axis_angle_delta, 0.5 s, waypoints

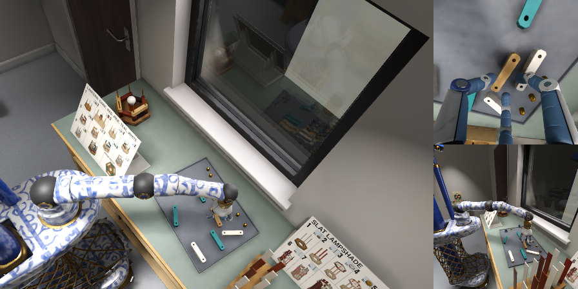R 564 -421 59, 0 1 -100, 95 -31 0, 39, tips 0 -28 147, 23 13 146, -24 14 147. Base. Camera 60 -632 1423, 47 30 -83, 71 -69 15

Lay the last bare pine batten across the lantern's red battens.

position: 0.1 -0.2 -0.8; rotation: -0.75 -0.64 -0.19 0.3; gripper: 3.3; thumb: 0.0 0.5 0.0; index: -0.4 -0.2 0.0; middle: 0.4 -0.3 0.0
base: 0.0 0.0 0.0
